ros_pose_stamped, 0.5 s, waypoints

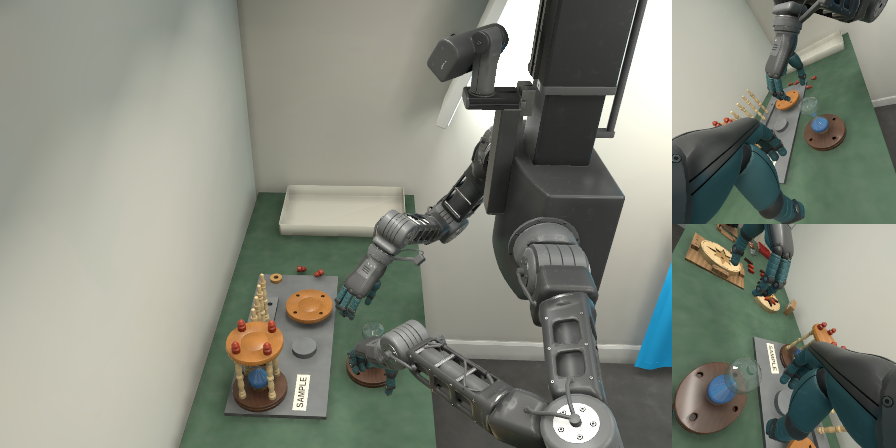R 390 -15 163, 15 -15 -98, 65 76 -2, 51, tips 15 14 124, 21 79 125, 4 80 125, -13 80 122. L 347 218 176, 0 -1 -100, -57 82 -1, 66, tips 15 -7 124, 21 -87 126, 4 -88 125, -12 -88 122. Base. Camera 373 1136 1184, 5 -83 -56, -100 -5 -1
right_pose: {position: {x: 0.3903, y: -0.0154, z: 0.1631}, orientation: {x: 0.343, y: 0.933, z: -0.046, w: 0.099}}
right_gripper: {position: 0.0508}
right_thumb: {thumb_x: 0.0150, thumb_y: 0.0137, thumb_z: 0.1243}
right_index: {index_x: 0.0207, index_y: 0.0790, index_z: 0.1252}
right_middle: {middle_x: 0.0041, middle_y: 0.0801, middle_z: 0.1255}
right_ring: {ring_x: -0.0128, ring_y: 0.0798, ring_z: 0.1216}
left_pose: {position: {x: 0.3471, y: 0.2179, z: 0.1762}, orientation: {x: 0.300, y: -0.954, z: 0.007, w: 0.001}}
left_gripper: {position: 0.0658}
left_thumb: {thumb_x: 0.0151, thumb_y: -0.0066, thumb_z: 0.1243}
left_index: {index_x: 0.0207, index_y: -0.0871, index_z: 0.1256}
left_middle: {middle_x: 0.0043, middle_y: -0.0876, middle_z: 0.1249}
left_ring: {ring_x: -0.0124, ring_y: -0.0878, ring_z: 0.1217}
base: {forward: 0.0000, left: 0.0000, turn_left: 0.000}

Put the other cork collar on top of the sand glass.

right_pose: {position: {x: 0.5240, y: -0.1651, z: 0.1102}, orientation: {x: 0.418, y: 0.907, z: -0.023, w: 0.050}}
right_gripper: {position: 0.0481}
right_thumb: {thumb_x: 0.0146, thumb_y: 0.0150, thumb_z: 0.1249}
right_index: {index_x: 0.0207, index_y: 0.0787, index_z: 0.1257}
right_middle: {middle_x: 0.0041, middle_y: 0.0779, middle_z: 0.1259}
right_ring: {ring_x: -0.0128, ring_y: 0.0789, ring_z: 0.1215}
left_pose: {position: {x: 0.3472, y: 0.2182, z: 0.1762}, orientation: {x: 0.301, y: -0.954, z: 0.006, w: 0.001}}
left_gripper: {position: 0.0664}
left_thumb: {thumb_x: 0.0150, thumb_y: -0.0059, thumb_z: 0.1239}
left_index: {index_x: 0.0215, index_y: -0.0871, index_z: 0.1255}
left_middle: {middle_x: 0.0043, middle_y: -0.0878, middle_z: 0.1249}
left_ring: {ring_x: -0.0124, ring_y: -0.0876, ring_z: 0.1217}
